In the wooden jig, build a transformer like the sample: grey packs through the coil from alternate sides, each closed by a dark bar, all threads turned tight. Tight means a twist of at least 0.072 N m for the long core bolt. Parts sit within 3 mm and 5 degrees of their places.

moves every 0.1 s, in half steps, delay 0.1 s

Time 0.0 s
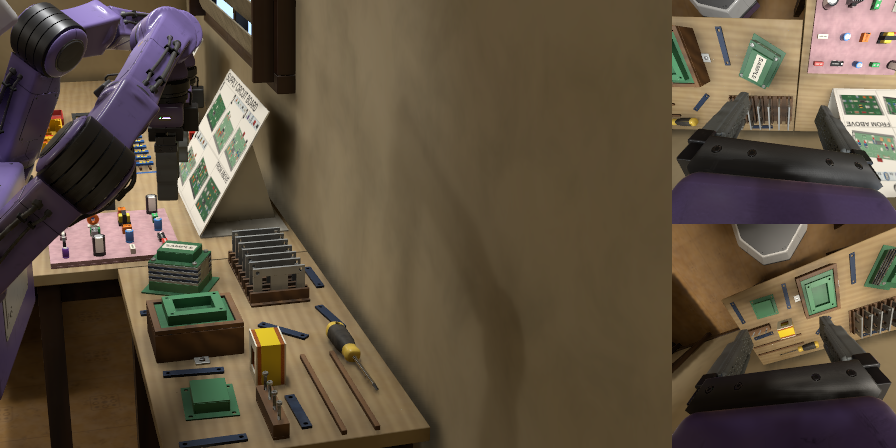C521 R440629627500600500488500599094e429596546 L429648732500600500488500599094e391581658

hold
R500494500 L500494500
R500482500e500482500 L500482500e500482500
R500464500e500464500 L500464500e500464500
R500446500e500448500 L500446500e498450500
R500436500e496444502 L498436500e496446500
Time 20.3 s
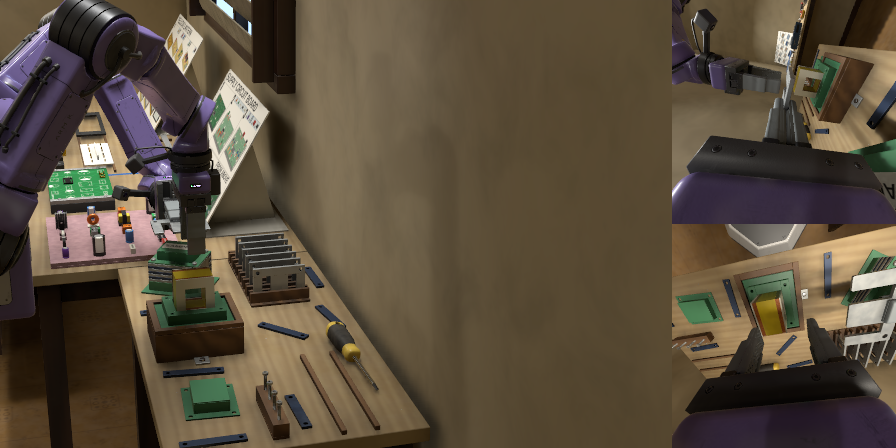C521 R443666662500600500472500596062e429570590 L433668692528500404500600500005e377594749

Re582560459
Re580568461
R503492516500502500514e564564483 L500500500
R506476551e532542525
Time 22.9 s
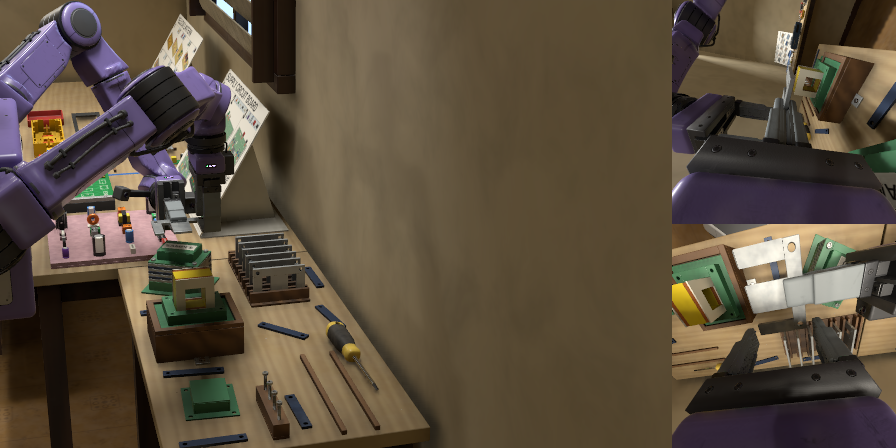C521 R445668693500600501472500596076e439595611 L433668692528500404500600500005e377594750

hold
hold
R500500500500500500460
R500500500500500500460
R500500500500500500460
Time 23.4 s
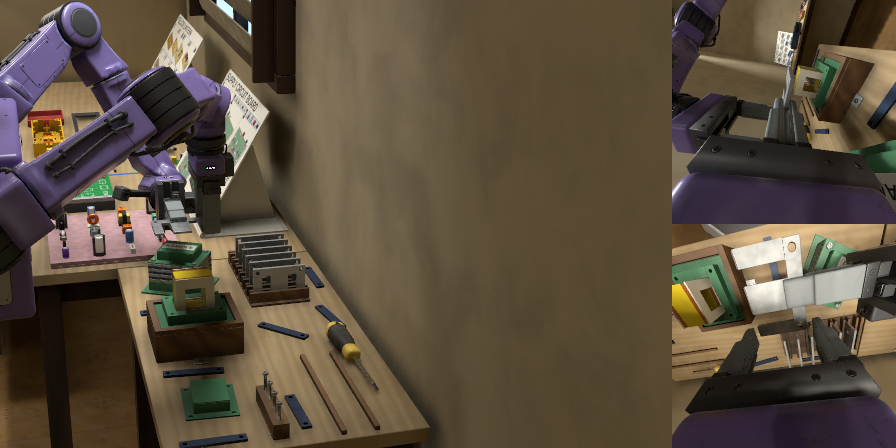C521 R446668693500600501472499596063e440595611 L433668692528500404500600500005e377594750

R500500500500500500490
R500500500500500500490 L500498498500500500519
R500500500500500500490
hold
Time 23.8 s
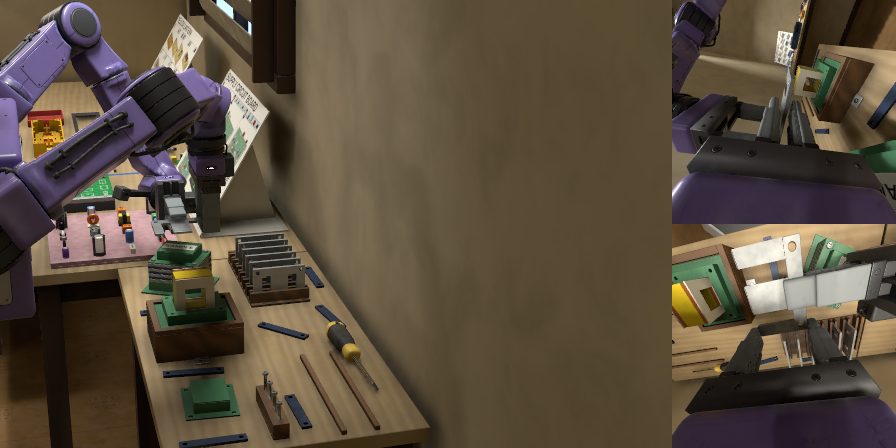C521 R446669694500600501472499596063e440595611 L433668692528501404500600500024e377594749

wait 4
R500498498
hold
R500496498
hold
hold
hold
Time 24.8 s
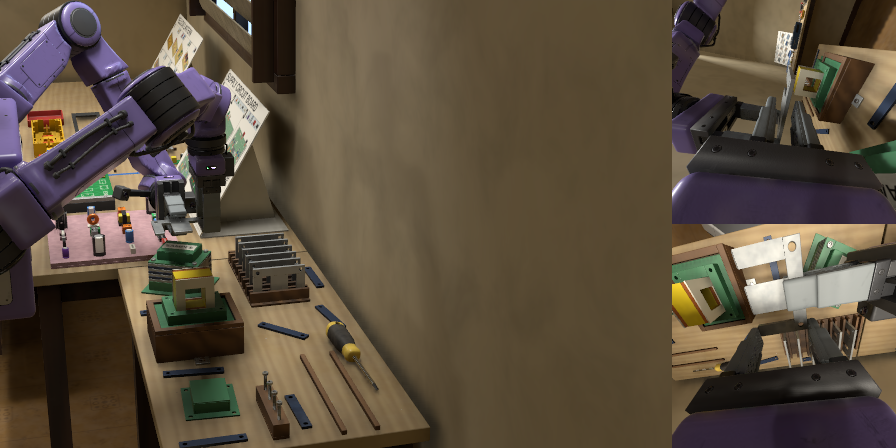C521 R446668693500600501472499596063e440595611 L433668692528500404500600500024e377594749

R503510484 L492500525
R507522466e520502474 L485502553502500500500
R513540445e530502456 L489506579518500504500
R514552431e535504447 L500510590535500509500
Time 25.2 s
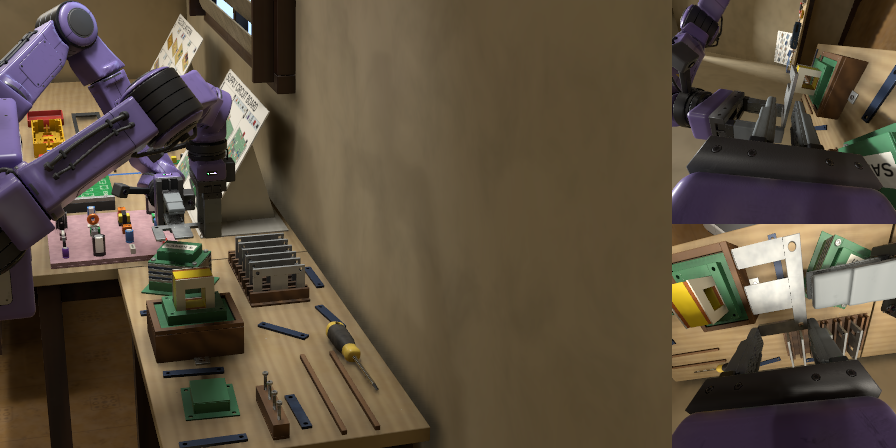C521 R447672689500600501472499596063e442595607 L431668700528503404499600503024e374594750

R516564427498500502500e533508449 L525514588559500517500
R516570431e530514458 L547518580573500520496
R513564447e523516470 L564520572582500523500
R509548465e516514479 L572522570586500523500
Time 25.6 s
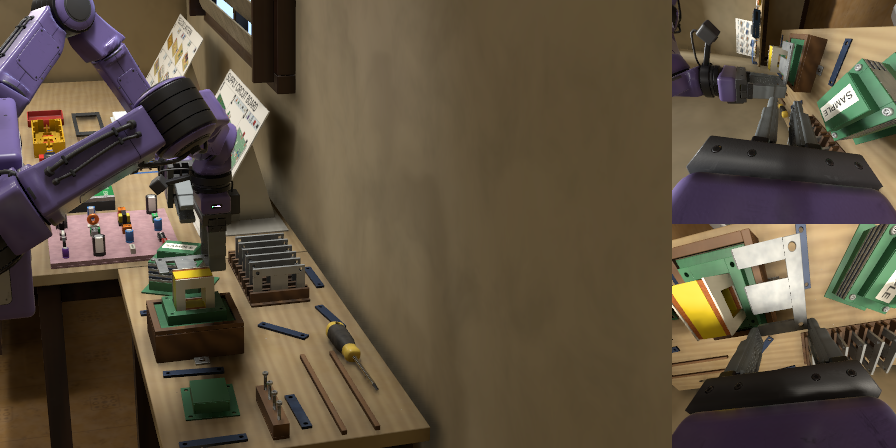C521 R450684677500600500472500596063e448596599 L437671715525542413488591541020e379581739

R504528482 L576522569586500523500
L579522567586500523500
L579524567586500523500e586488361
L579524565588500524500
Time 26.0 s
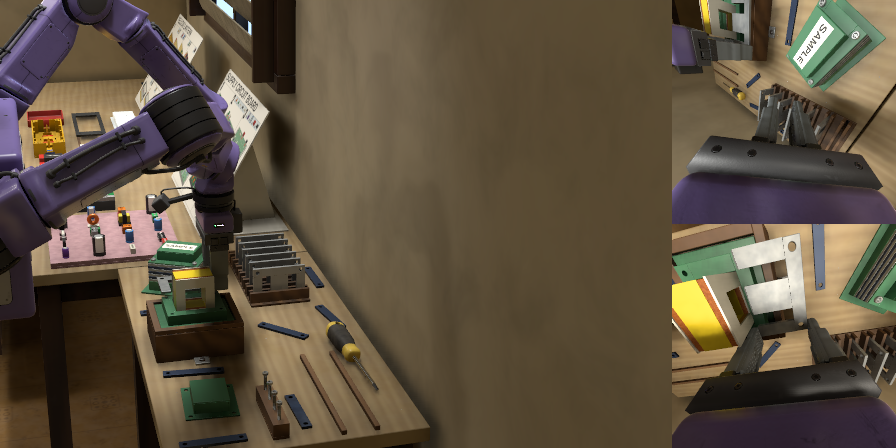C521 R450687675500600500472500596063e449598598 L450675727515583446477556579020e393574718

L579528563588500524500
R500498498 L573532557582500521500
L555540541565500516500
L532546525543500510500e540540449
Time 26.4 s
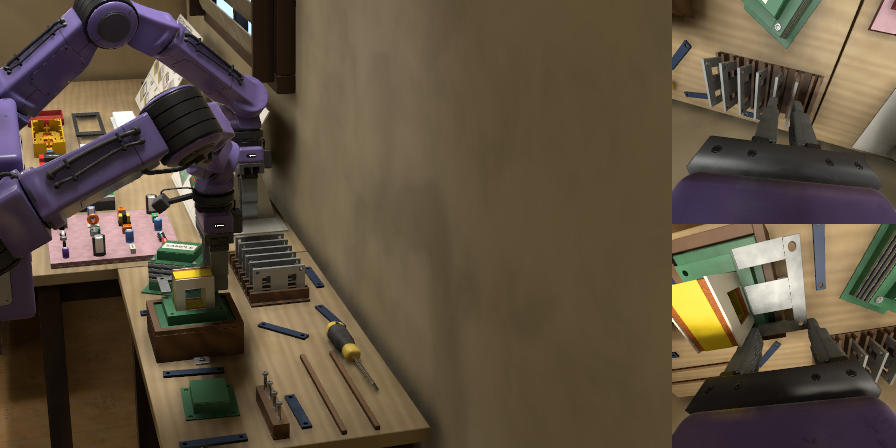C521 R450687675500600500472500596063e449598598 L462681737502599490472510596020e407581697

L513536511
L504518504510500501500
hold
L500500498
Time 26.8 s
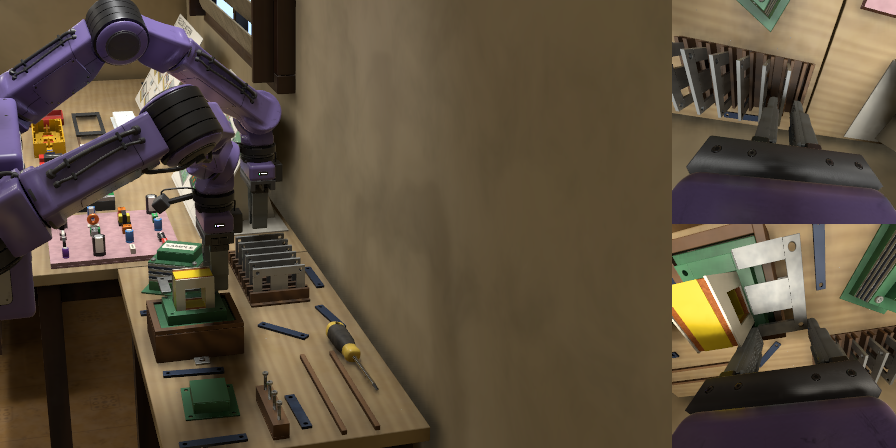C521 R450687675500600500472500596063e449598598 L464685739500600500472500596020e410584694

hold
hold
hold
R500504498
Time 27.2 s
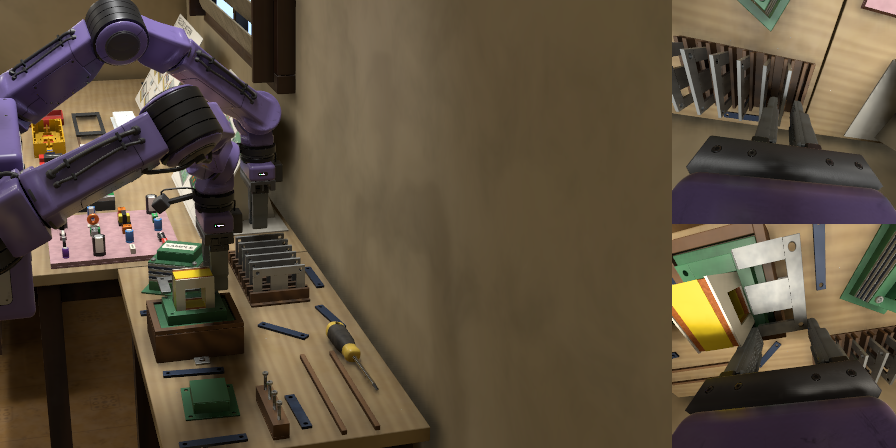C521 R450687675500600500472500596063e449598598 L464685739500600500472500596020e410584694

R503510494
R505510486500502500500
R506504480
R509500471
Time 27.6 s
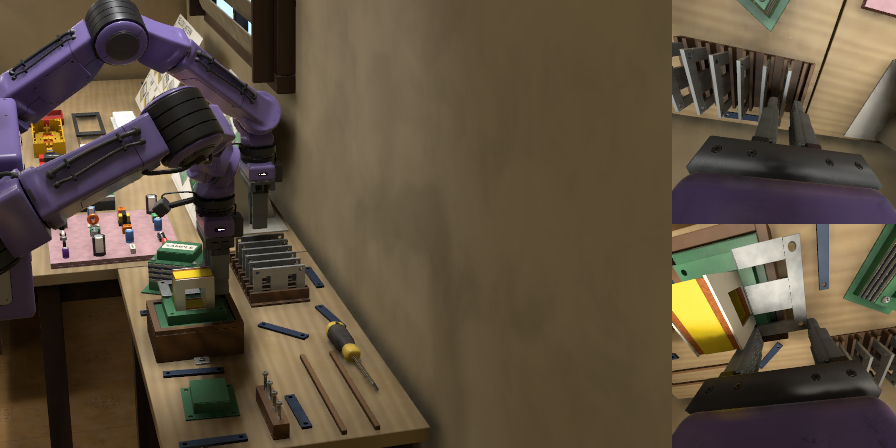C521 R451689673500600500473500596063e449598597 L464685739500600500472500596020e410584694

R509498461 L500502500
R512500453e512494455 L502516498
R512500449 L504534498
R512500457 L504546498
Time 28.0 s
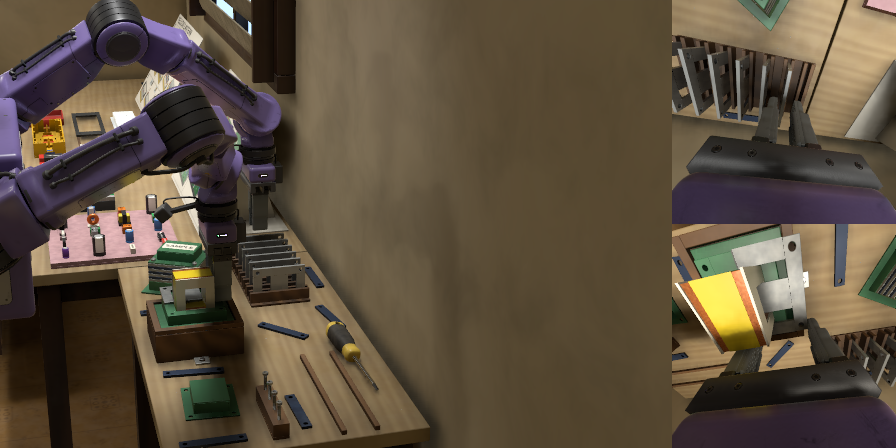C521 R453689665500600500473500596063e451596590 L465688738500600500472500596020e411585695

R509498471 L502548500
R505498486 L500538500
R501500494500500500500 L498524500
R500500498 L498512500
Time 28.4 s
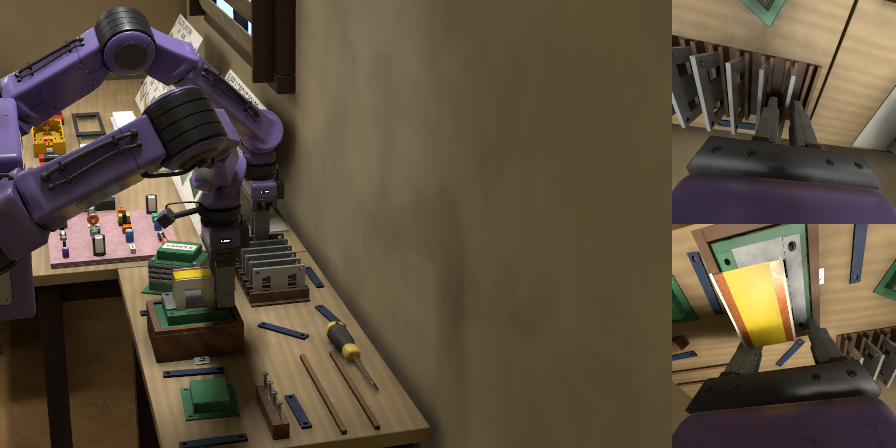C521 R454689662500600500473500596063e451596587 L465695738500600500472500596020e413589696

L500504500
hold
hold
R500498500500500500510 L500500500500500500480
R500498500500500500509
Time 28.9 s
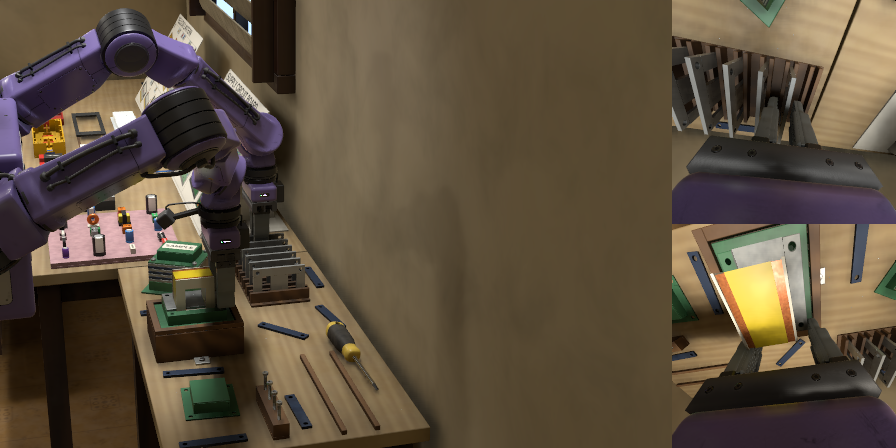C521 R454689662500600500473500596063e451595587 L465695738500600500472500596020e413589696

hold
hold
hold
hold
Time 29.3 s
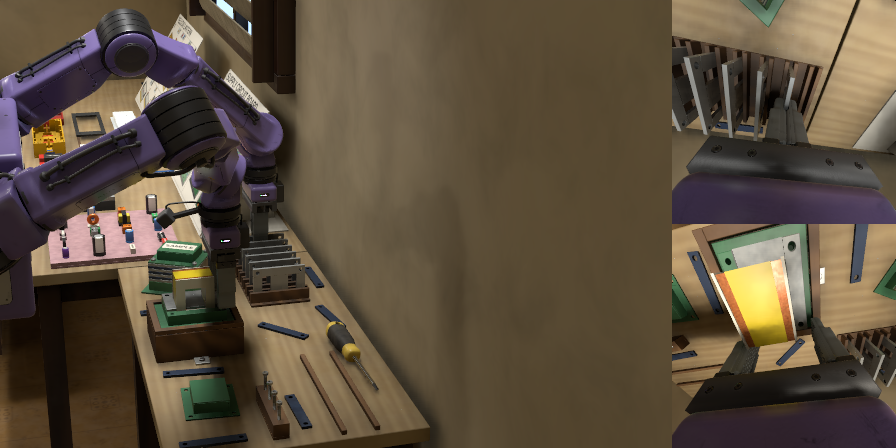C521 R454689662500600500473500596072e451595587 L465696739500600500472500596005e413589696

hold
hold
R500502500
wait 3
R504472500 L500480500
R508442501e491478485 L500460500
